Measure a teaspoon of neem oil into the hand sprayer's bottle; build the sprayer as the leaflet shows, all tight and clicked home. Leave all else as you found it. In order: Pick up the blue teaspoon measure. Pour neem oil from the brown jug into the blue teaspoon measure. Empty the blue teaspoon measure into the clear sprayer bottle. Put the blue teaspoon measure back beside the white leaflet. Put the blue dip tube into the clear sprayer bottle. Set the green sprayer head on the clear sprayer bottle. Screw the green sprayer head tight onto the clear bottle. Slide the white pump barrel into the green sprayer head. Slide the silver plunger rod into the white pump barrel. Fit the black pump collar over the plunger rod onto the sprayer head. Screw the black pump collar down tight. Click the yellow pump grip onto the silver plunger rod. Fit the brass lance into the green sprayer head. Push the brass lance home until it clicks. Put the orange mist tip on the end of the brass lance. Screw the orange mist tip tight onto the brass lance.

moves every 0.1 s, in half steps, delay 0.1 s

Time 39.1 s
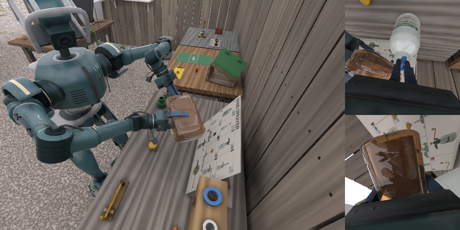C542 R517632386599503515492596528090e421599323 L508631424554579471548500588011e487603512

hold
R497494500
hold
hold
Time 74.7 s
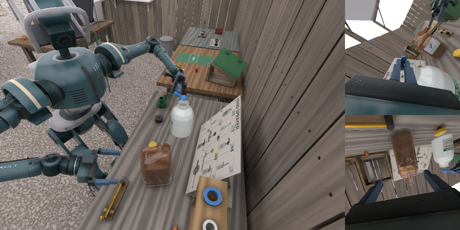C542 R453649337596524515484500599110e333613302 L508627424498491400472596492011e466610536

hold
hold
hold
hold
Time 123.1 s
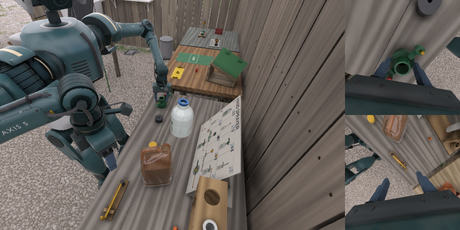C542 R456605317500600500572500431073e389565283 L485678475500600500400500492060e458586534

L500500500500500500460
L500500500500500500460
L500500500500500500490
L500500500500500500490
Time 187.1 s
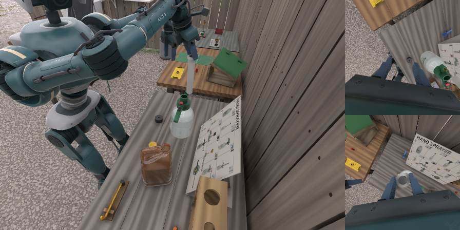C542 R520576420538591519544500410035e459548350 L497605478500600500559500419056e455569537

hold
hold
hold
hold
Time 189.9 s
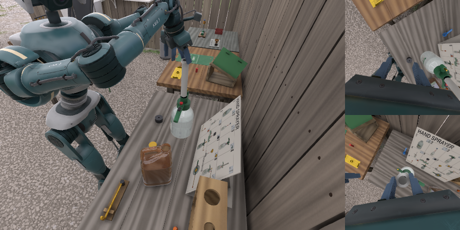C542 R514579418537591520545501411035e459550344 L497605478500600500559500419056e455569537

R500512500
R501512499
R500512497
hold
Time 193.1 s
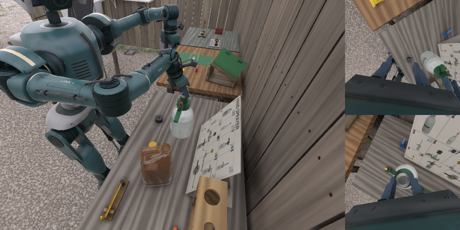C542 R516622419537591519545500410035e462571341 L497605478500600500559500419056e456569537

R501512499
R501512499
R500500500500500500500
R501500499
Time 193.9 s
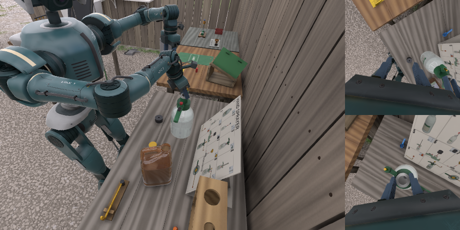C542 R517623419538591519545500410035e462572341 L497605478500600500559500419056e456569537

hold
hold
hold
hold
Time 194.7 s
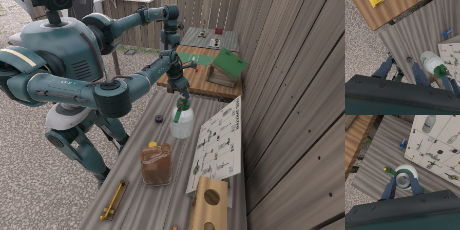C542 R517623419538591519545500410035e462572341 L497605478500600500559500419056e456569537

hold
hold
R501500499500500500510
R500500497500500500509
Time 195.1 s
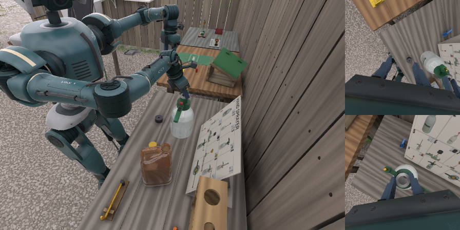C542 R517623419538591519545500410035e462572341 L497605478500600500559500419056e456569537

hold
R499500501
R500500503499498501511
hold
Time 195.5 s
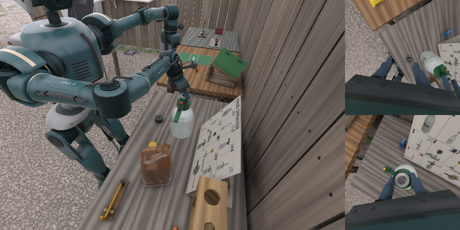C542 R517623418538591519544501410044e462572340 L497605478500600500559500419056e456569537

R500500500500500500500
hold
hold
R500498500
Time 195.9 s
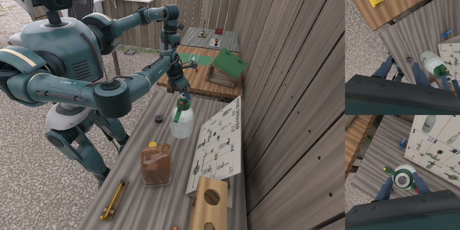C542 R517623418537591519545500411055e462572341 L497605478500600500559500419056e456569537

R500494500
R500480497
R500468492500502500496
R502460472500506500500
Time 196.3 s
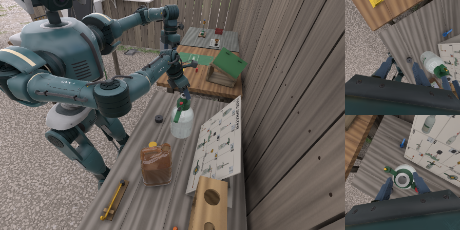C542 R517621418537591519545500411055e462571340 L497605478500600500559500419056e456569537

R502460445500510500500
R504468411500516500500
R504480387500520500496e467484423
R506490367500524500500
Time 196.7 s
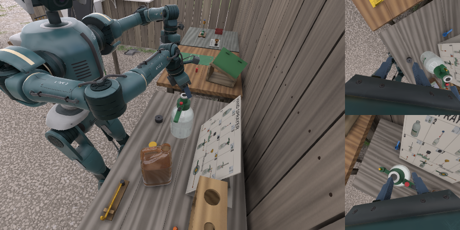C542 R517614408539591516539500408051e459568332 L497605478500600500559500419056e456569537

R506494361500526500496
R506498358499526501500
R504498357499526501497e446500429
R504500357499526501500e444498434
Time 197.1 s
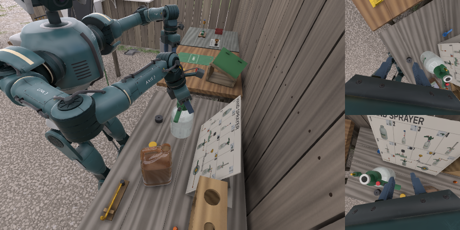C542 R519612379541591509521500402043e449567315 L497605478500600500559500419056e455569537

R506498358499526499497e444498443
R504500360499526499500
R504500357500526500500
R504502357499526501500
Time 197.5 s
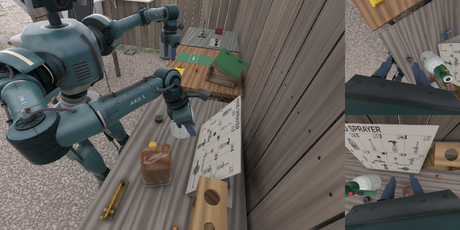C542 R520612349543590501502500400037e437567302 L497605478500600500559500419056e456570537

R503504356499526501500e456504468
R504504357500526500500e464500475
R504506357499526499497
R503510358497526500500
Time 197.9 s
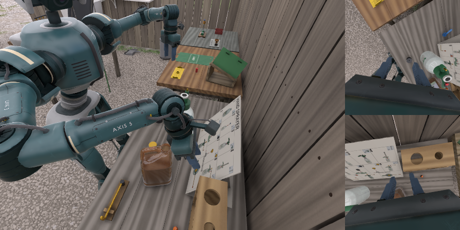C542 R521612319542591493484500401037e428568295 L497605478500600500559500419056e456569537

R504510357499526499500
R503512361500526500500
R503518361500526500500e504504504
R503524370499526499500
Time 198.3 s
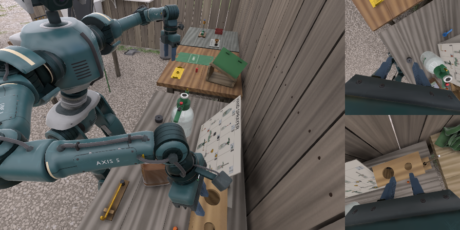C542 R522614289539591486466500406037e425571293 L497605478500600500559500419056e455569537

R504526378497524500500
R503530399497520500500
R502530421499516499500
R504524449499510499500
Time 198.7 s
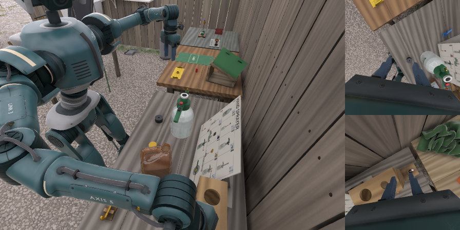C542 R523620263536591479450500413034e431573296 L497605478500600500559500419056e455569537

R503518470499506499500
R504510487497504500500
hold
R501500501500500500500
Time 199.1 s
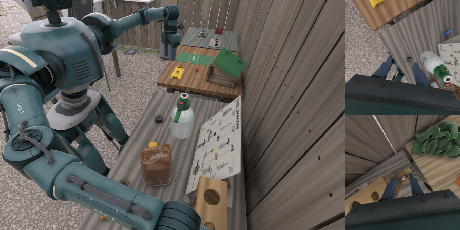C542 R523624255535591476445500416034e435575299 L497605478500600500559500419056e456569537

hold
hold
hold
hold
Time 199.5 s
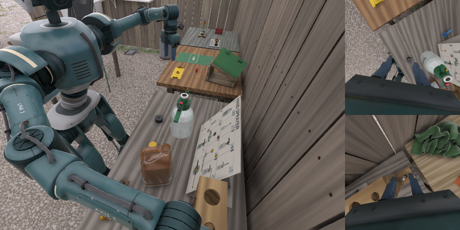C542 R523624256535591476445500416034e435575300 L497605478500600500559500419056e456569537

hold
R499502499
R499506499
R497514500
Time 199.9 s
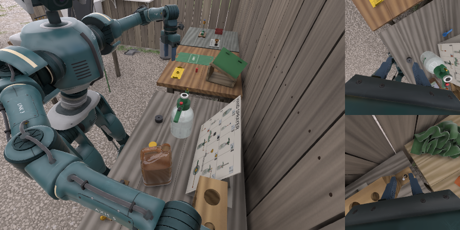C542 R523624255535591476445500416034e435575300 L497605478500600500559500419056e456569537

R499524501
R497532500
R499532501
R499532501
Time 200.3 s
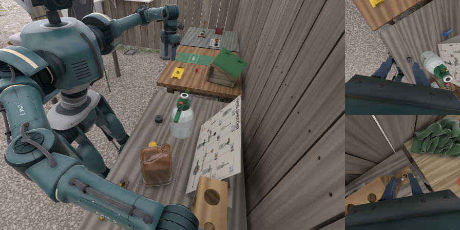C542 R523629255535591476445500416034e434577299 L497605478500600500559500419056e456569537

R500528500
R500526500
R500520500
R500512500
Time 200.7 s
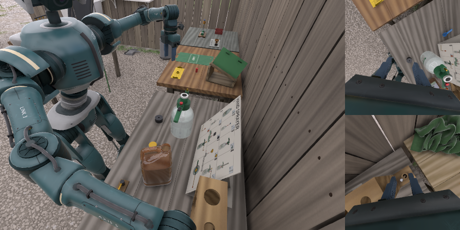C542 R523635256535591476445500416034e435580299 L497605478500600500559500419056e456569537

hold
R500502500
R500502500500502500496
hold
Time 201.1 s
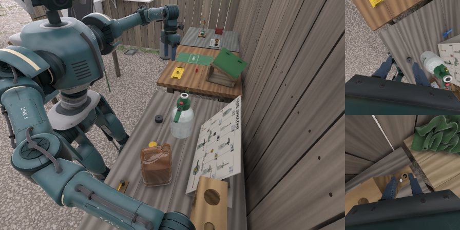C542 R523636256535591477445500416034e435581300 L497605478500600500559500419056e455569537

R500500500500500500496
hold
R500500500500500500496
hold
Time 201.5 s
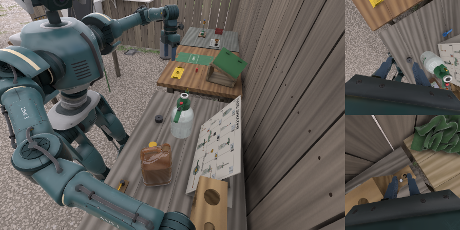C542 R523636256535591476445500417025e435581300 L497605478500600500559500419056e455569537

R500500500500500500496
hold
R500500500500500500496
hold
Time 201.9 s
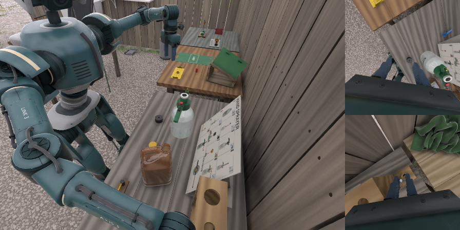C542 R523637256535591476445500417017e435581300 L497605478500600500559500419056e456569537

R500500500500500500497
hold
R500500500500500500497
hold
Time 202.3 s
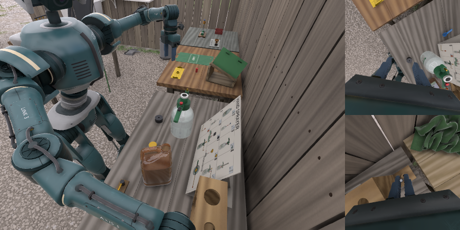C542 R523637256535591476445500417010e435581300 L497605478500600500559500419056e456569537

hold
hold
R500500500500500500497
hold
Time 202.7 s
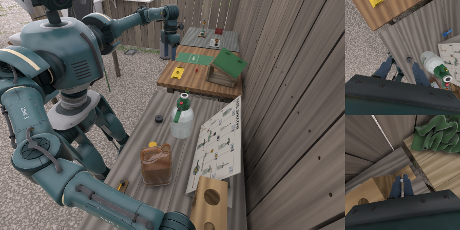C542 R523637256535591476445500417007e435581300 L497605478500600500559500419056e456569537

hold
hold
hold
hold
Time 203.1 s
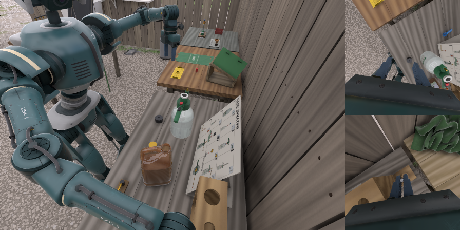C542 R523637256535591477445500417007e435581300 L497605478500600500559500419056e456569537

hold
R500492500
R500484500
R500468500
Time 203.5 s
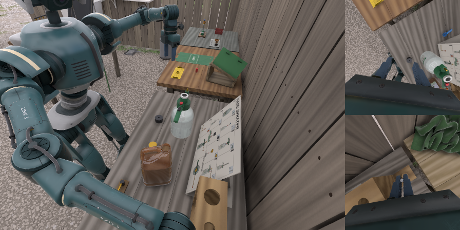C542 R523636256535591477445500417007e435581300 L497605478500600500559500419056e455569537

R500452500
R496430502e491462489
R489416503e484454485
R479406505
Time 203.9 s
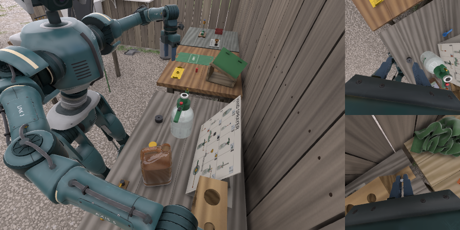C542 R522626256535591476445500417007e434576298 L497605478500600500559500419056e456569537

R471402508
R462400509
R455400513
R455402519
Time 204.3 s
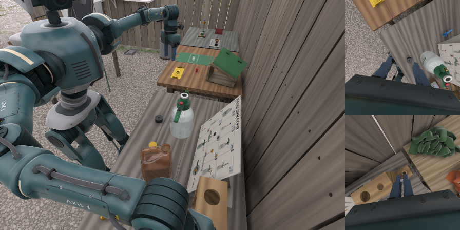C542 R516606257535590476445500417007e426567294 L497605478500600500559500419056e456569537

R460408528501496501500e461460489
R472420548501492501500e471466493
R483434571501488501500
R497450601500482500500
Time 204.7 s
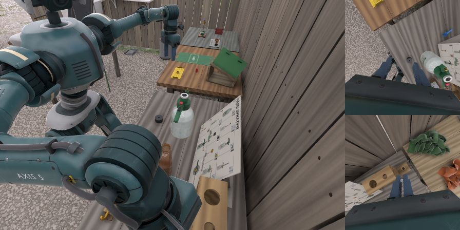C542 R508587263536591477447499415007e418560290 L497605478500600500559500419056e456569537

R506464620500476500500
R514472632501474501500
R517476638501474501500e518482513
R517480638501474501500
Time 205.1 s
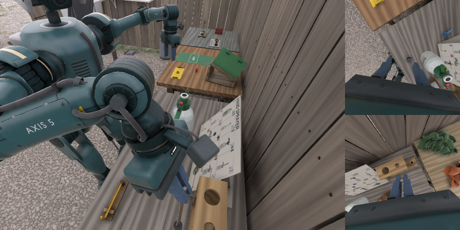C542 R508578286539591483460499408007e417558291 L497605478500600500559500419056e455569537

R514480638501474499500
R514480641501474499500
R514482638501474501500e542480531
R514482638501474501500e545476536
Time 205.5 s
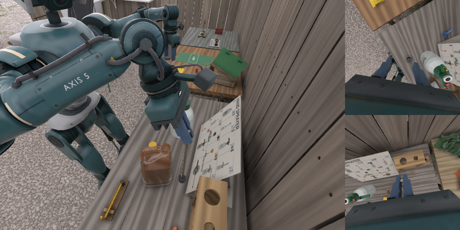C542 R511574315541590490478499403007e423554295 L497605478500600500559500419056e456569537

R514484635500474500500e547478541
R514484638501474499500e551478547
R514486638501474501500e553480554
R514486638501474501500e555480562
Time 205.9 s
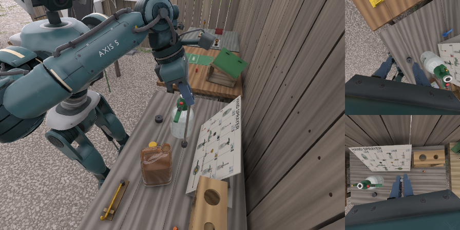C542 R513571344542591498496499400007e434549303 L497605478500600500559500419056e456569537

R513488637500474500500e554482566
R513490637501474499500e551484572
R511492638501474499500e548486577
R513496637500474500500e546488586
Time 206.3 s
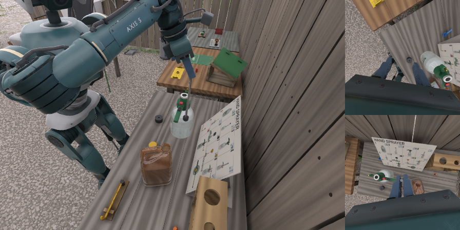C542 R515568373541591506515500401007e445545317 L497605478500600500559500419056e456569537

R512498634500474500500e542490588
R511504627501476499500e536496585
R510508618501478499500e529502581
R510512599501482499500e523504573
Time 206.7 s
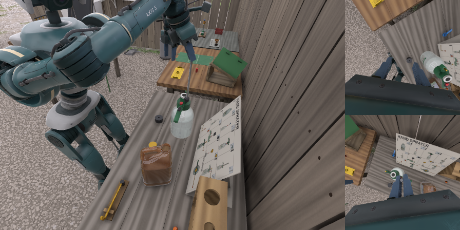C542 R518568401539591513533500406007e454543336 L497605478500600500559500419056e456569537

R507514578500484500500e515506557
R504514552500490500500
R501512531501494499500
R501506514
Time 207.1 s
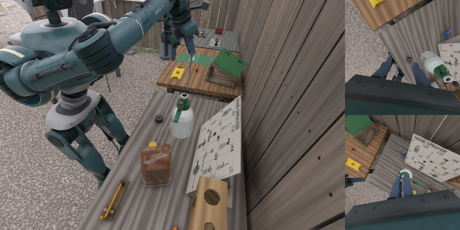C542 R519571418537591518544500410007e458544349 L497605478500600500559500419056e456569537

R500502503500498500500
hold
hold
hold
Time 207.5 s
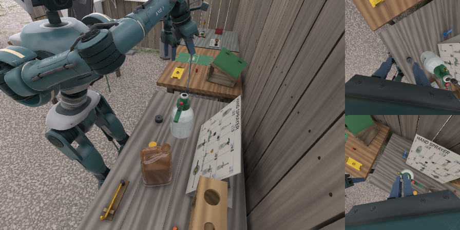C542 R519572420537591519545500411007e458545350 L497605478500600500558500419056e456569537

hold
hold
hold
hold
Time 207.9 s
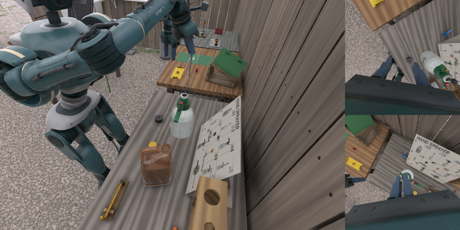C542 R519572420537591519545500411007e458545350 L497605478500600500559500419056e456569537

hold
hold
hold
hold
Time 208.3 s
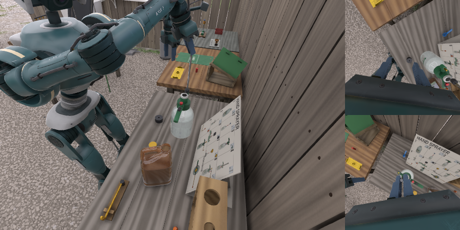C542 R519572420537591519545500411007e458545350 L497605478500600500559500419056e456569537

hold
hold
hold
hold
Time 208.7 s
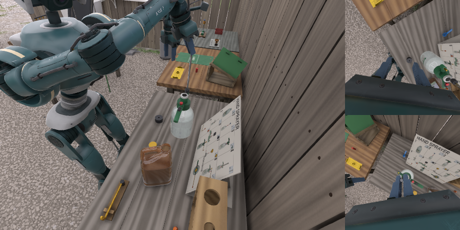C542 R519572420537591519545500411007e458545350 L497605478500600500559500419056e456569537

hold
hold
hold
hold
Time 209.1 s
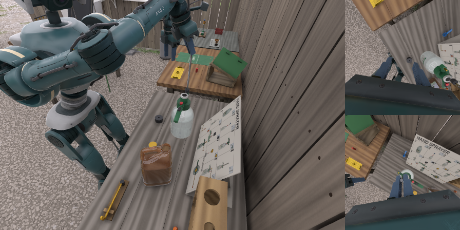C542 R519572420537591519545500411007e458545350 L497605478500600500559500419056e456569537

hold
hold
hold
hold
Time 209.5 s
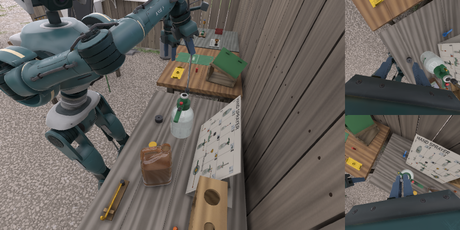C542 R519572420537591519545500411007e458545350 L497605478500600500559500419056e456569537

hold
hold
hold
hold
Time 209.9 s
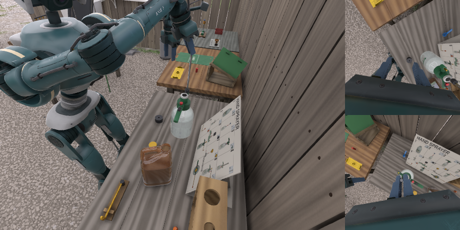C542 R519572420537591519545500411007e458545350 L497605478500600500559500419056e456569537

hold
hold
hold
hold
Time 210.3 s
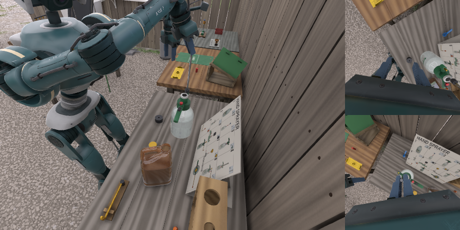C542 R519572420537591519545500411007e458545350 L497605478500600500559500419056e456569537

hold
hold
hold
hold
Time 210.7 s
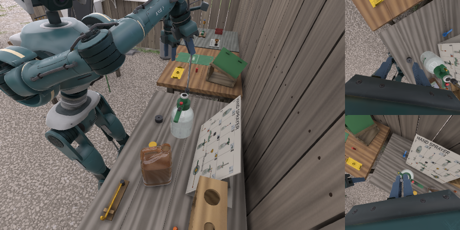C542 R519572420537591519545500411007e458545350 L497605478500600500559500419056e456569537

hold
hold
hold
hold
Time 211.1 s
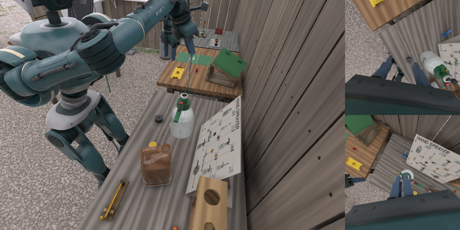C542 R519572420537591519545500411007e458545350 L497605478500600500559500419056e456569537

hold
hold
hold
R497500500
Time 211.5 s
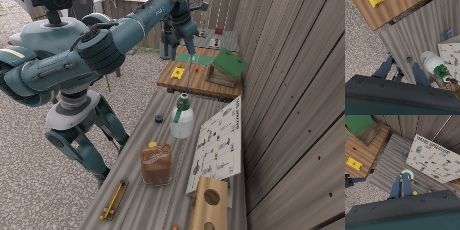C542 R519572420537591519545500411007e458545350 L497605478500600500559500419056e456569537

R496500499
R494502497
R491504498
R490504496
